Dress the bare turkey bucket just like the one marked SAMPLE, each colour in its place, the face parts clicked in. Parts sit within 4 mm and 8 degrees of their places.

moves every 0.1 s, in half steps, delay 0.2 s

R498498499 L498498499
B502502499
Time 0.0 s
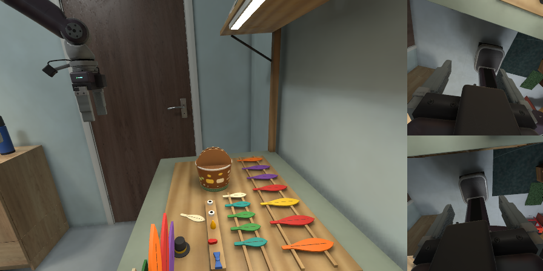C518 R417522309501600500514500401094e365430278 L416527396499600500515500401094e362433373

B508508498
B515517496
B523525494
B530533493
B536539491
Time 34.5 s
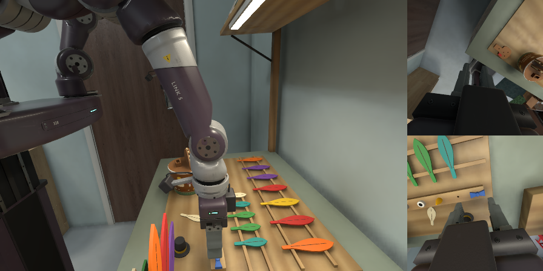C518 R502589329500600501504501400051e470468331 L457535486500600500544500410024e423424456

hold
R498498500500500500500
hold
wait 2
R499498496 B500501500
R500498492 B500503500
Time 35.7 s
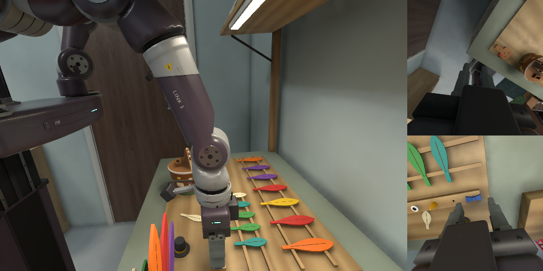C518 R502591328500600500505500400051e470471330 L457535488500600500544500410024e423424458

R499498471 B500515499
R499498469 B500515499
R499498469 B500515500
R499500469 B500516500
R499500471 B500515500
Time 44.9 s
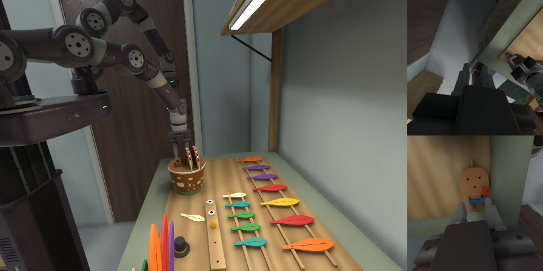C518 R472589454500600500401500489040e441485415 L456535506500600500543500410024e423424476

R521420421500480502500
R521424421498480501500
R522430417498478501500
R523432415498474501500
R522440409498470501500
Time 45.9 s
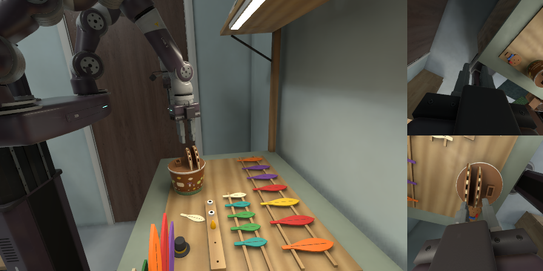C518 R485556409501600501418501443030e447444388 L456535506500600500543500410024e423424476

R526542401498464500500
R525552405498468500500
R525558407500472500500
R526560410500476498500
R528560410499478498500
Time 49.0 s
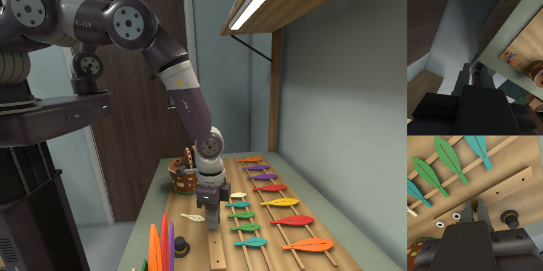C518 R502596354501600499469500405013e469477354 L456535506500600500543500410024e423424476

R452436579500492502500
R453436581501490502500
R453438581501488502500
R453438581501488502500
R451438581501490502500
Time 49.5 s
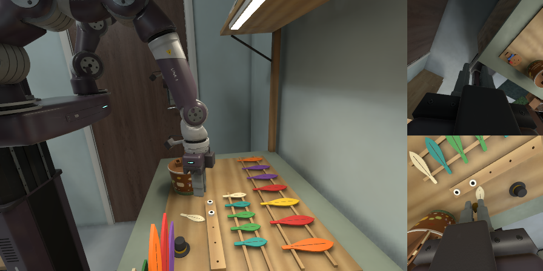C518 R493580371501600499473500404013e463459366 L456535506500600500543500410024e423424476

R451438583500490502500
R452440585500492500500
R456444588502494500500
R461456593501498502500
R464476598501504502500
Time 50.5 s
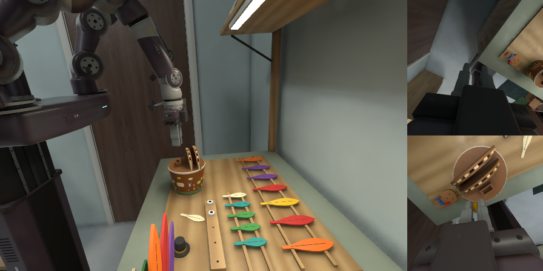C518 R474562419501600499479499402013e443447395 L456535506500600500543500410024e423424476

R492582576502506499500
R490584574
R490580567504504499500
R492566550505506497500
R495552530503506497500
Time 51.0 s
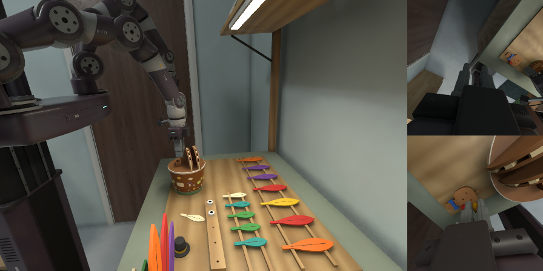C518 R472584440500600498473498404013e443471409 L456535506500600500543500410024e423424476

R497528512502504499500
hold
hold
R498498500
hold
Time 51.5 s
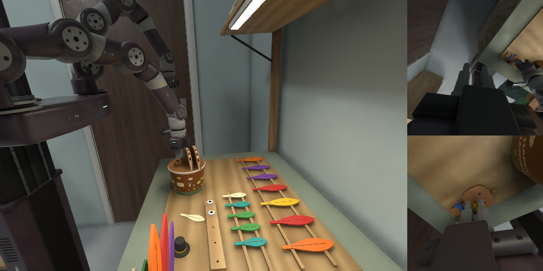C518 R471595448501600500469500405013e442484413 L456535506500600500543500410024e423424476

R500500500500502500500
R502500500
R500502500
R498504500
hold
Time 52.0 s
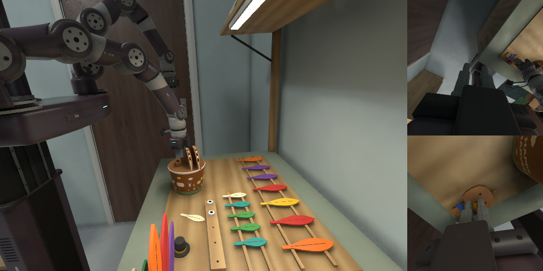C518 R471595448501600500468500405013e442485413 L456535506500600500543500410024e423424476

R499500498
R499500498
R499502498
hold
R499502498
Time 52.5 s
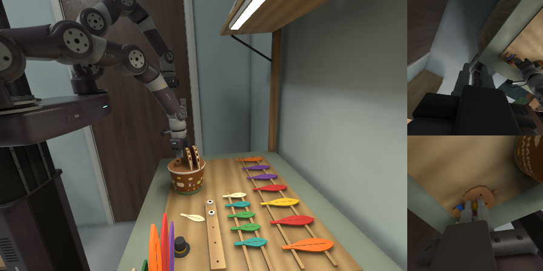C518 R471596448501600500468500405013e442486413 L456535506500600500543500410024e423424476

R499504498
R499508498
R499508498
R497508497
R499498498
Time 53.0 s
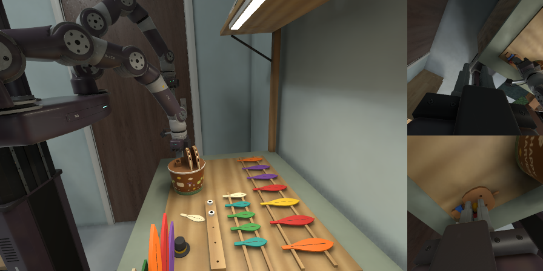C518 R471598448501600500468500405013e442487413 L456535506500600500543500410024e423424476

hold
hold
hold
hold
hold
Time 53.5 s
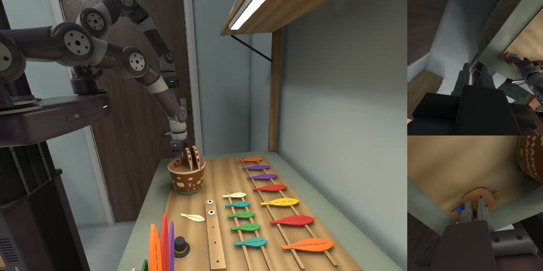C518 R472598448501600500468500405013e442488413 L456535506500600500543500410024e423424476

R499498498500500500510
R499498498500500500505
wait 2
R496492499
R497472497
R499448494500502500515
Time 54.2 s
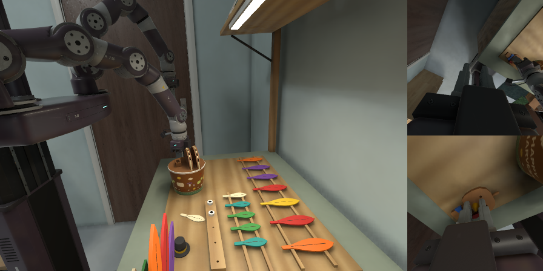C518 R472598448501600500468500405018e442488413 L456535506500600500543500410024e423424476

R511424482500514500500
R519410465500526500500
R524406450500532500500
R529408441498536501500
R533414434498538501500
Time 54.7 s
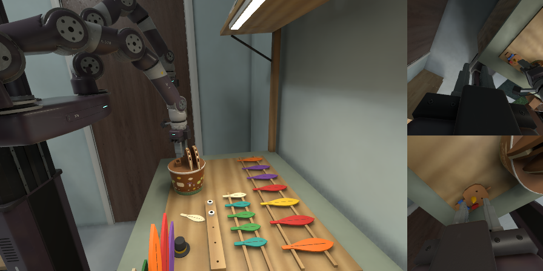C518 R473583445501600500459501409033e443473410 L456535506500600500543500410024e423424476

R536420428498538500500
R540430421500542500500
R541444415500546502500
R543460408498548501500
R543476401498550501500
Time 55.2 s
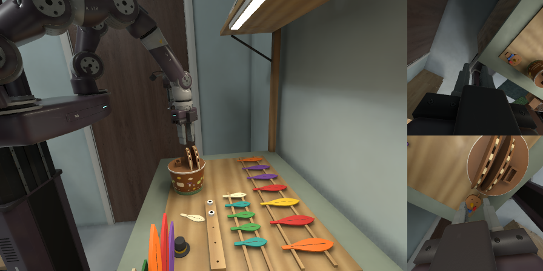C518 R483562427501600501431501428033e446452397 L456535506500600500543500410024e423424476

R541500399498552500500
R539522400498552500500
R531544405498550500500
R528560412498546500500
R524572419498542500500
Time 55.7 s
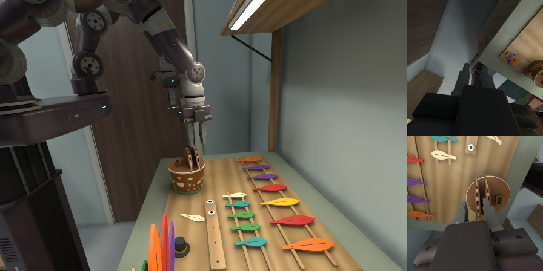C518 R494559402500600500406500467033e453448382 L456535506500600500543500410024e423424476

R518580426499538498500
R512586435499534498500
R509586445500530498500
R505572464500522498500
R502554482499514498500
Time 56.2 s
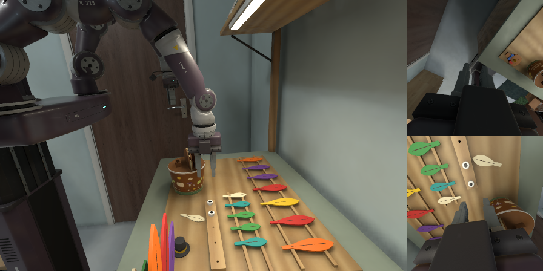C518 R499578382499600500400499503033e463462372 L456535506500600500543500410024e423424476

R500528492
hold
hold
hold
R502512499
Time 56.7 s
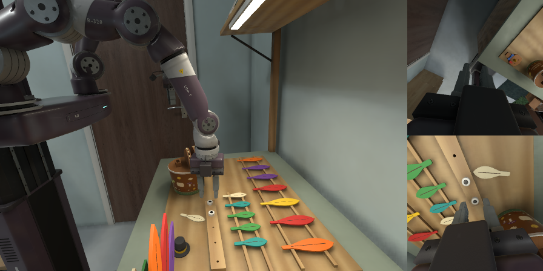C518 R500590378500600500401500515033e466472370 L456535506500600500543500410024e423424476

R504524499
R502528499
R500526500
R498520500
R499510498
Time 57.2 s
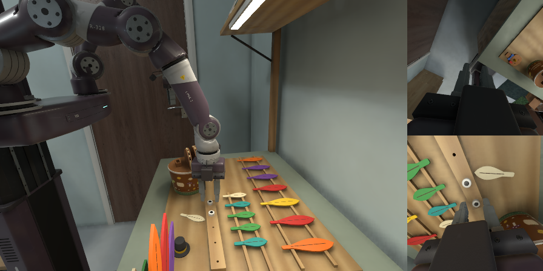C518 R501595378500600500401500515033e467477370 L456535506500600500543500410024e423424476

hold
hold
R498498500502500500467
hold
hold
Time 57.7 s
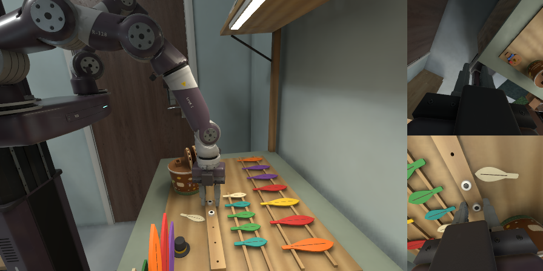C518 R501598378500600500401500515033e467480370 L456535506500600500543500410024e423424476

hold
R500496498
R500478500500502498500
R502456507500504498500
R509438529
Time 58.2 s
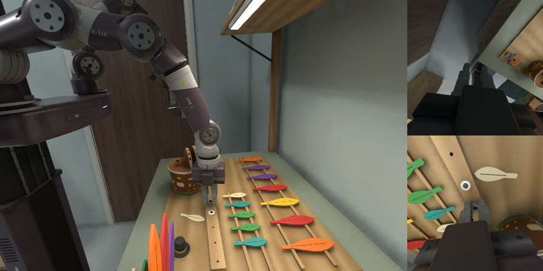C518 R501597378499600500401499515016e467480370 L456535506500600500543500410024e423424476

R512428550500502500500
R516424568
R514428576
R511434581500500502500
R506440584
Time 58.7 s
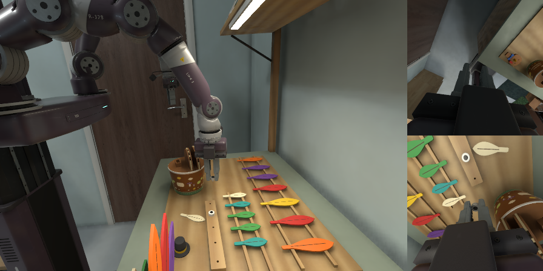C518 R505580390501600500401501517016e464468375 L456535506500600500543500410024e423424476

R497446590
R488456592
R473472592502498500500
R459488593
R447506584500498500500
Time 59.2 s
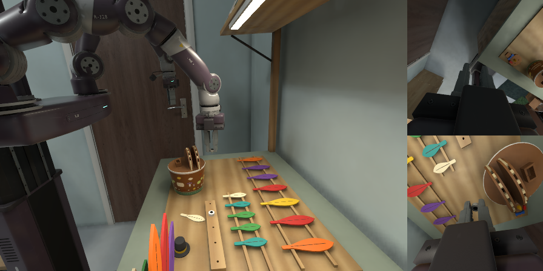C518 R505566414500600500401500517016e459463387 L456535506500600500543500410024e423424476

R434524575
R428540561502498500500
R424550549
R423558539502498500500
R423564529502496500500
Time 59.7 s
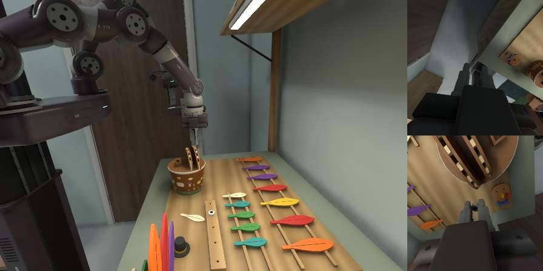C518 R489572435500600500401500515016e451466401 L456535506500600500543500410024e423424476

R427568521
R433570514
R451562509500502498500
R471548501500504498500
R488526499
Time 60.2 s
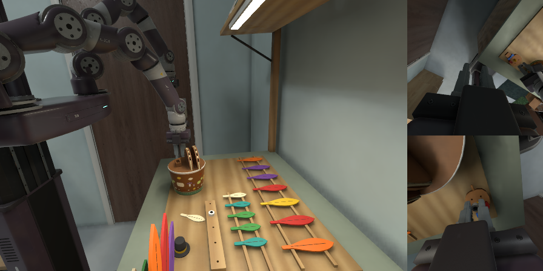C518 R470589442500600500401500514016e443475410 L456535506500600500543500410024e423424476

hold
hold
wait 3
R497500497500498500500
R497504497500496500500
R497506497
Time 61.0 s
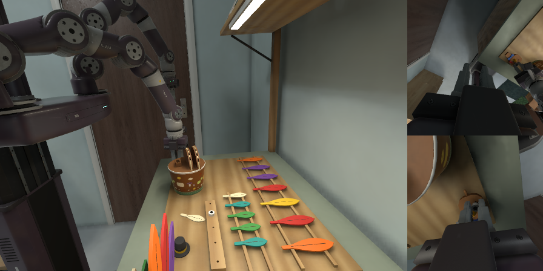C518 R468594443500600500401500515016e442480412 L456535506500600500543500410024e423424476

hold
R499500498
R499502498
hold
R499502498
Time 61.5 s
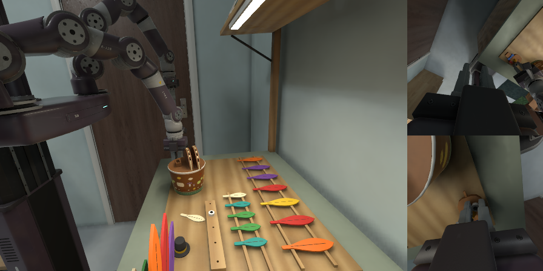C518 R468596443500600500401500514016e442481412 L456535506500600500543500410024e423424476

hold
R499498498
hold
hold
hold
hold
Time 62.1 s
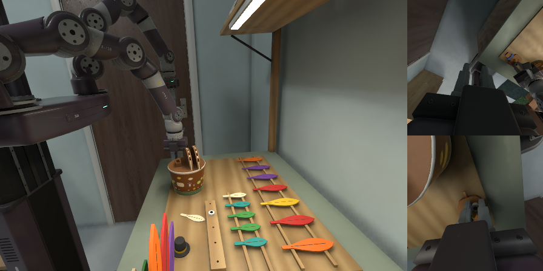C518 R468596442500600500401500514016e442481412 L456535506500600500543500410024e423424476

hold
R499496498
R498494500
R498494500
R499494498
R499494498
hold
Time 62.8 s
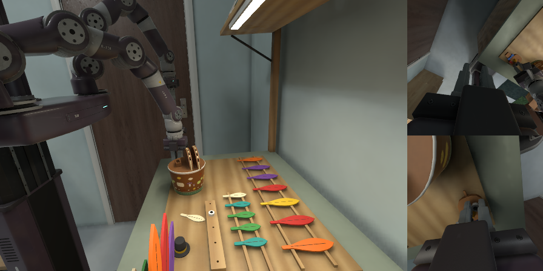C518 R468595443500600500401500514016e442481412 L456535506500600500543500410024e423424476

hold
hold
R499500498503500497500
R499502498504500493500
R499504498504500491500
R498502500
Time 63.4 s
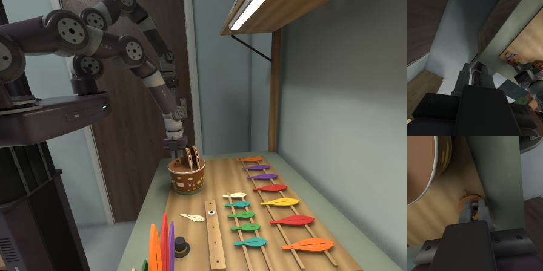C518 R468595443501600501401501514016e442480412 L456535506500600500543500410024e423424476

R498502500
hold
R499502498
hold
R499502498
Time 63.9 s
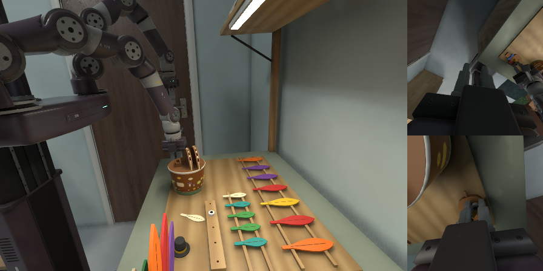C518 R468596443505600502401505514016e441480412 L456535506500600500543500410024e423424476

hold
R499502498
R499506498
R499508498
R499508498
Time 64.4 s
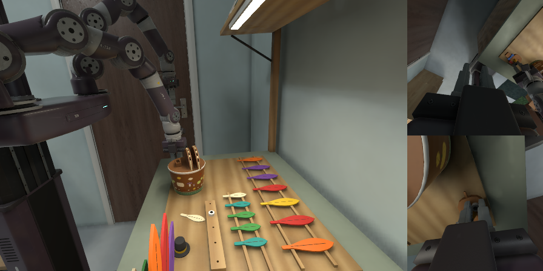C518 R468597443505600502401505514016e441481412 L456535506500600500543500410024e423424476

R499498498
hold
hold
hold
hold
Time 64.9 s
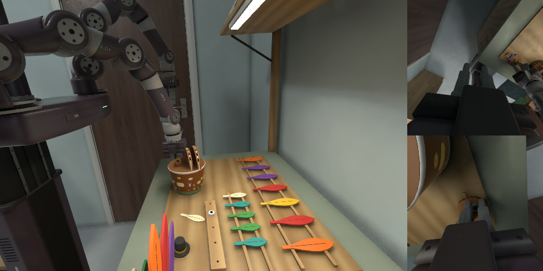C518 R468598442505600502401505514016e441482412 L456535506500600500543500410024e423424476

hold
R498498500500500500510
R498498500500500500506
hold
R499498498
R499496498
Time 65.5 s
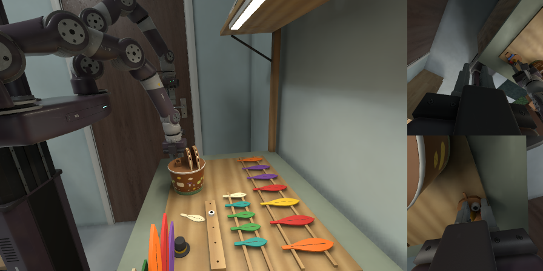C518 R468598443505600502401505514022e441482412 L456535506500600500543500410024e423424476

R499482496500496500500
R499462496500492500511
R506438485500484500500
R515420471498474500500
R523410458498470501500
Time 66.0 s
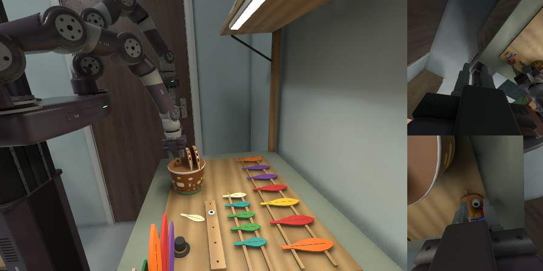C518 R468593442505600503401505509033e441478412 L456535506500600500543500410024e423424476

R524410450498472501500
R526412445496472501500
R525414438496472501500
R527422430496470501500
R529432423495466503500
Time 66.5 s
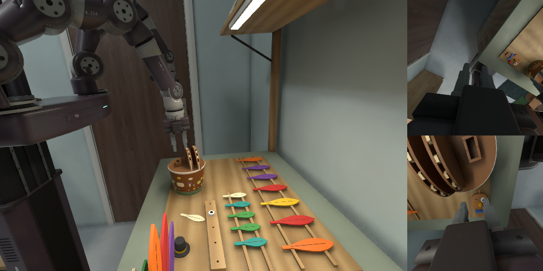C518 R475569430505600502402505483033e443457402 L456535506500600500543500410024e423424476

R531448415497464503500
R533466407498462501500
R532490401498462501500
R532512401498464501500
R533532405498468501500
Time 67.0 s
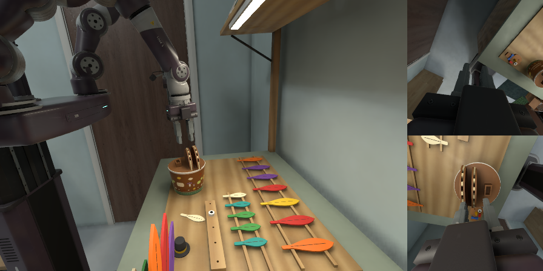C518 R483556408503600501412504452033e445443387 L456535506500600500543500410024e423424476

R534544410498470501500
R533554413498472501500
R534560418498474500500
R534566422498476500500
R533570426498476500500
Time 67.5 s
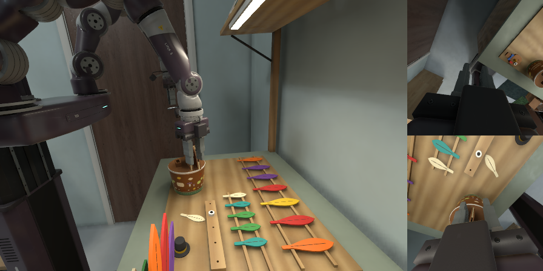C518 R492567385501600501429501430033e455449374 L456535506500600500543500410024e423424476

R534570430500474500500
R534572436500472500500
R525562455500476500500
R512550476499482498500
R502528490499490498500
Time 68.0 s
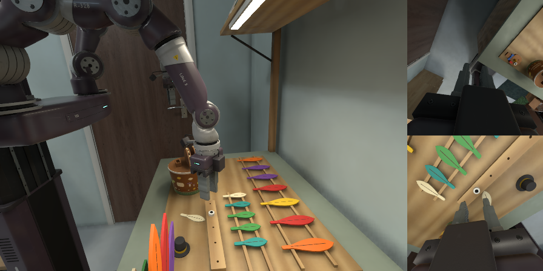C518 R501585367499600501447500415033e465466363 L456535506500600500543500410024e423424476

R499510496
R499500498500498498500
hold
hold
R500510500
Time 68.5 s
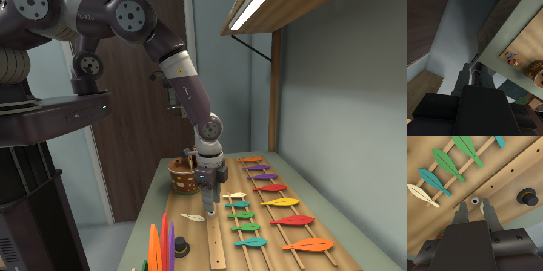C518 R502591365500600500454500411033e467473361 L456535506500600500543500410024e423424476

R502522500
R502528500
R500526500
R498518500
R497510497
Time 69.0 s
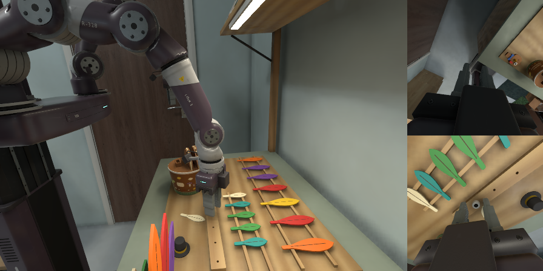C518 R503595366500600500453500411033e468477362 L456535506500600500543500410024e423424476

hold
R498500500
hold
R498498500500502500467
R499498498
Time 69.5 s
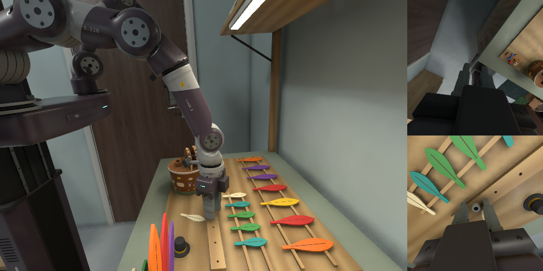C518 R503598366500600500453500411033e468479362 L456535506500600500543500410024e423424476

hold
hold
R498486500
R495464503500502500500
R484442515500504500500
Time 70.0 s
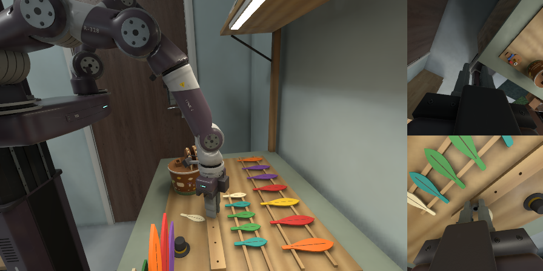C518 R502597366500600500453500412016e468480362 L456535506500600500543500410024e423424476

R467424533500504500500
R453416550
R448416559
R445422565500496502500
R444428569500494502500
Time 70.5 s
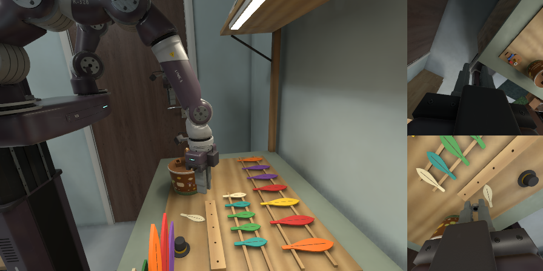C518 R496580374501600500451500413016e463463366 L456535506500600500543500410024e423424476

R445436575501492502500
R445442581501492502500
R448452588501490502500
R450468595500490502500
R455488600500492502500
